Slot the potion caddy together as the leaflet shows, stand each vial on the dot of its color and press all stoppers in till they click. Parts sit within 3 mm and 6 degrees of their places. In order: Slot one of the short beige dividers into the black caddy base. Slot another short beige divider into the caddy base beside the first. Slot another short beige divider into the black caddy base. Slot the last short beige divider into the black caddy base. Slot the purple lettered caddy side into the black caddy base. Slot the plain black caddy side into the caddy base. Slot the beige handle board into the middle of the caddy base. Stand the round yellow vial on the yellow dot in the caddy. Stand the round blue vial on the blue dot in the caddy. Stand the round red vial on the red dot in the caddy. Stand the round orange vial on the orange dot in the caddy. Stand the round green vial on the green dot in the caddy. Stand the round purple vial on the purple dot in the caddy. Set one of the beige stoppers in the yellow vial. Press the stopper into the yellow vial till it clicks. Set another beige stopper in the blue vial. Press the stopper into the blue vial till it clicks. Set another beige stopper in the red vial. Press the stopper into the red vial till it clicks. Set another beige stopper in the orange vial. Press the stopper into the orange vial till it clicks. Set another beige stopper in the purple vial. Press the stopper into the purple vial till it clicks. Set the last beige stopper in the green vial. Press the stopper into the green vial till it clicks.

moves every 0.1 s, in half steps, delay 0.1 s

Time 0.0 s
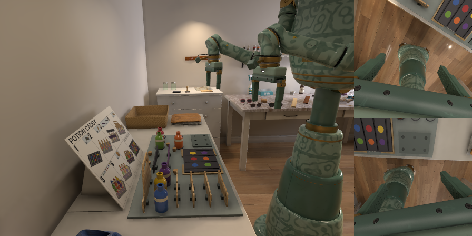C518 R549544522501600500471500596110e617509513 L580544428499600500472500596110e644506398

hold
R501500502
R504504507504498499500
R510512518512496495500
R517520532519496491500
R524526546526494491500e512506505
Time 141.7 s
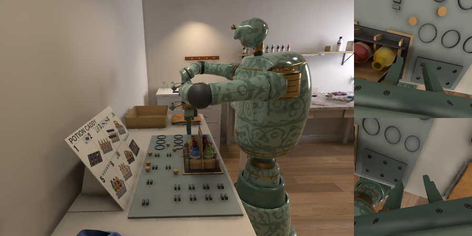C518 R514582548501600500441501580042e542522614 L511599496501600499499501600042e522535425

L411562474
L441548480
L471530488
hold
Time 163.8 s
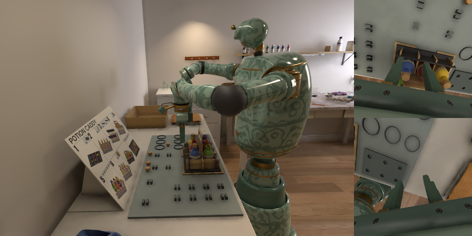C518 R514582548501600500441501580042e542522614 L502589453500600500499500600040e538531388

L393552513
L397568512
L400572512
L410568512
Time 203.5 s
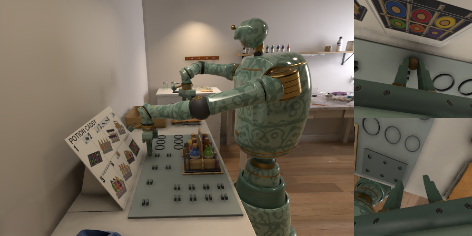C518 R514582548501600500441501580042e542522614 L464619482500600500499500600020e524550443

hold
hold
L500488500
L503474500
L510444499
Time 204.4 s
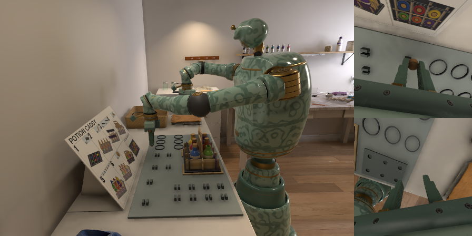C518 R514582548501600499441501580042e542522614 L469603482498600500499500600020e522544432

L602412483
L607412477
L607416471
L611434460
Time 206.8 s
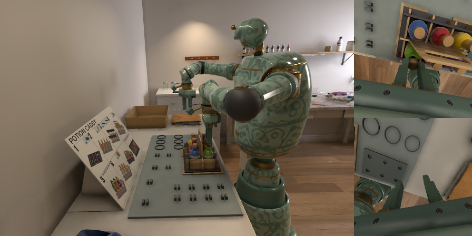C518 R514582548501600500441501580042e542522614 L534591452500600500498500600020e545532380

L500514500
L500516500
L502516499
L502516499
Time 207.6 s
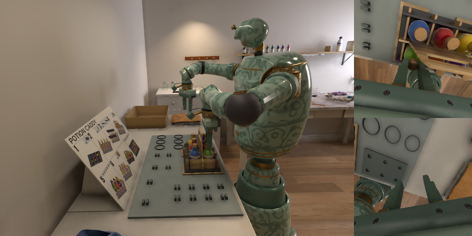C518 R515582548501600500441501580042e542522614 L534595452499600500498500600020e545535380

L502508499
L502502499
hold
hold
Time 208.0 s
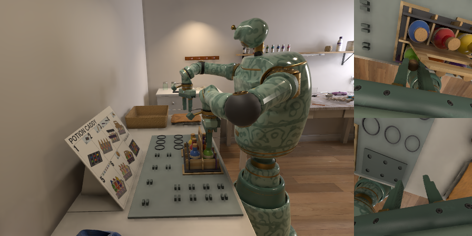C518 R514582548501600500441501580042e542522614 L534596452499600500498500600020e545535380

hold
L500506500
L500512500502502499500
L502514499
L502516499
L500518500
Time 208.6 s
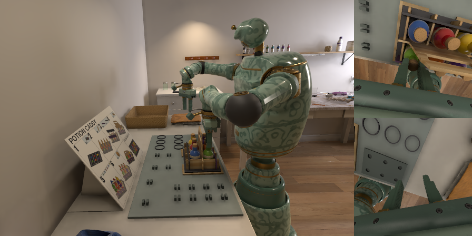C518 R515581548501600500441501580042e542522614 L534596452499600500499500600020e545536380

hold
L502508499
L502500499
hold
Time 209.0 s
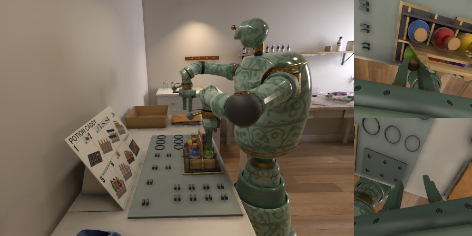C518 R514582548501600500441501580042e542522614 L534596452499600500499500600020e545536380

L503500500
hold
hold
L500500500500500500513
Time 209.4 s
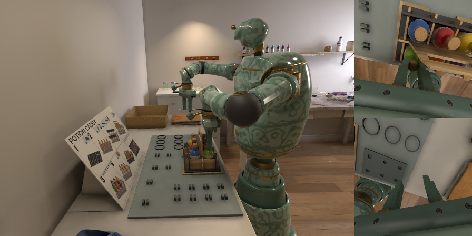C518 R514582548501600500441501580042e542522614 L534596452500600500499500600020e545536380

hold
hold
hold
L500498500
L500488500
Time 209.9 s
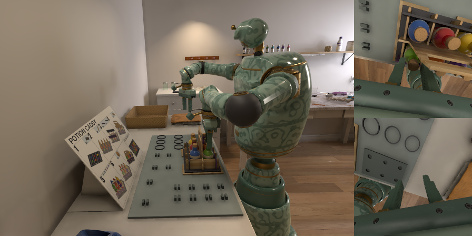C518 R514582548501600500441501580042e542522614 L534596452500600500499500600033e545536380

L498478501
L500474500e498492504
L500478500499500498500e497492503
L500488500
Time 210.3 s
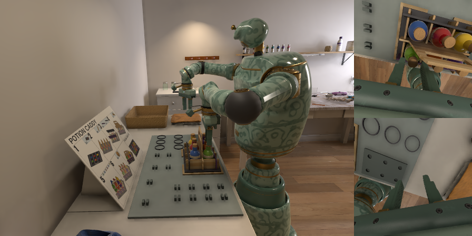C518 R514582548501600500441501580042e542522614 L534592452500600500499500600033e545534380

L500496500
hold
L502498499500500500468
hold
hold
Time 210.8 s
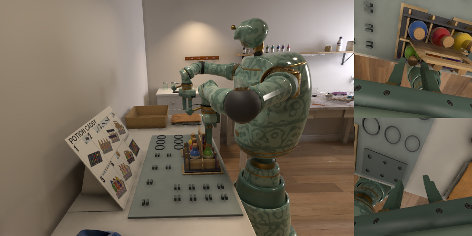C518 R514582548501600500441501580042e542522614 L533591452500600500499500600033e545533380

hold
L501502502
L501506502
L500512500
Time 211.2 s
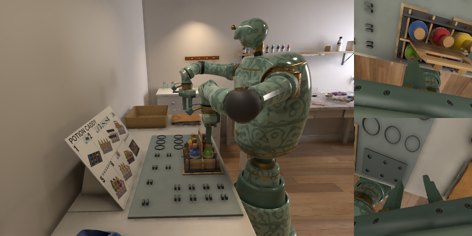C518 R514582548501600500441501580042e542522614 L533591452500600500499500600000e545533380

L500516500
L502516499
L502516499
L502520499
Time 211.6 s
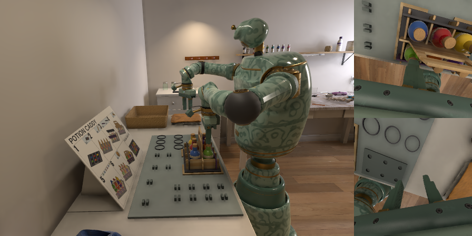C518 R515581548501600500441501580042e542522614 L533593452500600500499500600000e545534380

L502520499
hold
L502512499
L502504499
L502490499
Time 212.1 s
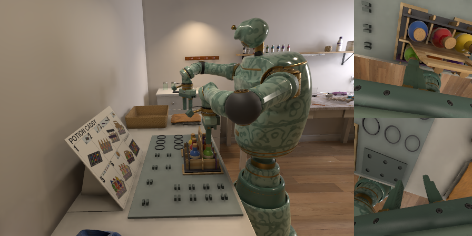C518 R515582548501600500441501580042e542522614 L533593452500600500499500600000e545534380

L503478500
L501480502
hold
L500498500
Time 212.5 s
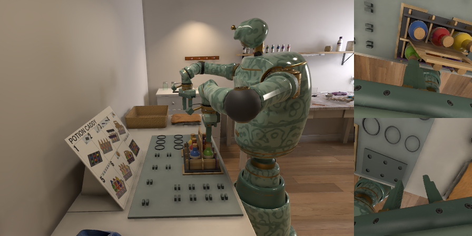C518 R514581548501600500441501580042e542522614 L534590452500600500499500600000e545532380

hold
L502496499
L499488493
L497478484500504500500
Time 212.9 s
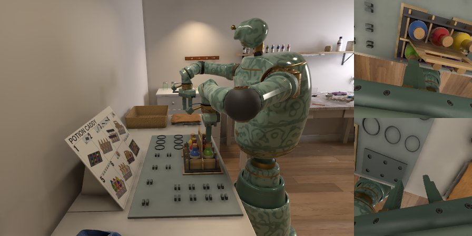C518 R514582548501600500441501580042e542522614 L533590452500600500499500600000e545532380

L492464460500510500500
L487454432500516500540
L479466408500524500540
L475486392500528500530
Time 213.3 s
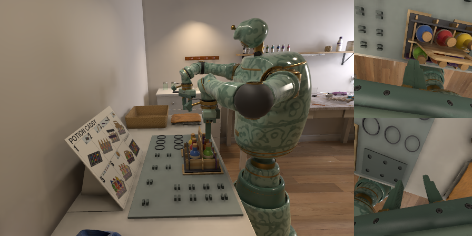C518 R514582548501600499441501580042e542522614 L532583443500600500506500600013e552528374

L475498385498530501500
L475500382498530501500
L475500382498530501500
L475500382498528501500
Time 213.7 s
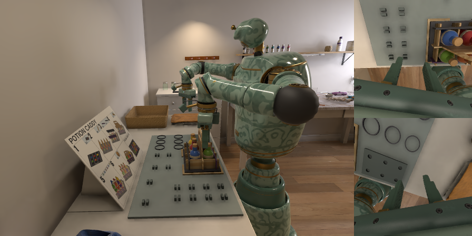C518 R514582548501600499441501580042e542522614 L526581420500600500527500596043e572529363

L473500380498530501500
L475500385497530500500
L478500400497526500500
L482500418498520501500
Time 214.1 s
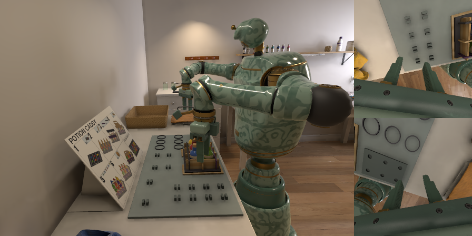C518 R514582548501600500441501580042e542522614 L521581396500600501547500588043e584529360

L489500444498512501500
L494500471498506501500
L497500490
hold
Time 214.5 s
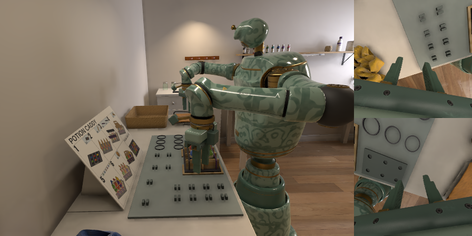C518 R514582548501600500441501580042e542522614 L518581383499600501556500583043e587529359

hold
hold
hold
hold
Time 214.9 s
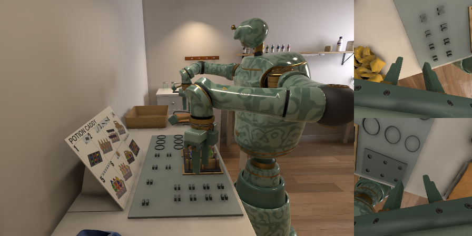C518 R514582548501600500441501580042e542522614 L518581383499600500556500583043e587529359

hold
hold
hold
hold
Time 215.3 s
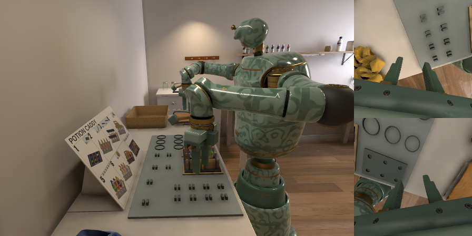C518 R514582548501600500441501580042e542522614 L518581383499600500556500583043e587529359

done
